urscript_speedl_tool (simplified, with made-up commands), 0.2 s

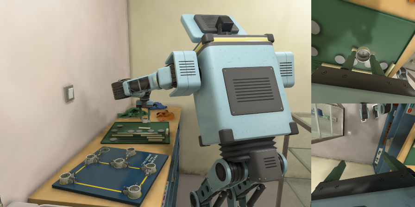R 464 243 1381, 0 100 0, -97 0 -24, 110. L -80 443 1460, -1 100 0, 100 1 -4, 42. Base. Camera 1249, 0 23 97, 100 2 0

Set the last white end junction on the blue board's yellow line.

right: speedl(in_tool([0.000, 0.000, 0.000, 0.00, 0.00, 0.00]), a=5)
right: rq_move(0)
left: speedl(in_tool([-0.133, -0.067, -0.023, 0.00, -0.02, 0.71]), a=5)
left: rq_move(184)
set_base([0.000, 0.000, 0.00])
